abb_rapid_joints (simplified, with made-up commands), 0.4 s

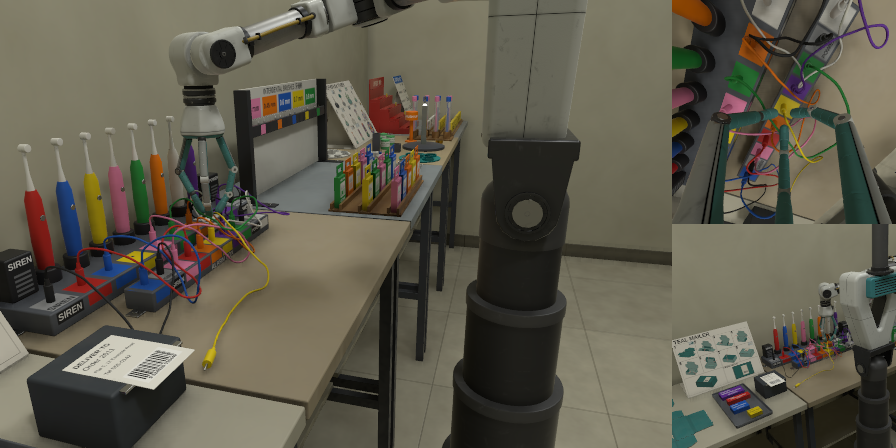R joints 88 47 -106 104 84 -73 -119, 572 -229 102, 0 1 -100, -100 6 1, 22, tips 0 -17 199, 15 9 200, -15 9 200. Torso joints 433. Base. Camera 45 644 391, 28 -91 -31, -96 -29 -1
MoveAbsJ [87.9,47.3,-105.8,104.0,84.1,-73.0,-118.9], v10, fine, tool0;
g_MoveTo 21.9;
Set_thumb [0.0,-17.2,199.4];
Set_index [15.0,9.0,199.7];
Set_middle [-15.0,8.9,199.7];
Set_torso [432.7];
Set_base [0.0,0.0,0.0];

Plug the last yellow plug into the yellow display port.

MoveAbsJ [94.1,48.3,-101.6,106.9,93.8,-79.1,-104.0], v200, fine, tool0;
g_MoveTo 22.4;
Set_thumb [0.0,-17.3,199.5];
Set_index [15.2,8.8,199.4];
Set_middle [-14.9,9.0,199.8];
Set_base [0.0,0.1,0.0];
